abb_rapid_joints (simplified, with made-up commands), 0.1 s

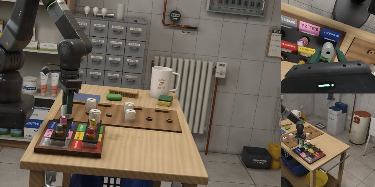R joints 33 30 105 0 45 126, 352 -269 940, 0 0 -100, -35 94 0, 50. Torso joints 476. Base. Camera 502 -1957 1447, 7 97 -24, 99 -4 10
MoveAbsJ [33.2,29.9,105.0,0.0,45.0,126.1], v10, fine, tool0;
g_MoveTo 50.0;
Set_torso [475.6];
Set_base [0.0,0.0,0.0];

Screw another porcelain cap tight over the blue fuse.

MoveAbsJ [33.3,30.0,104.8,0.0,45.2,100.3], v10, fine, tool0;
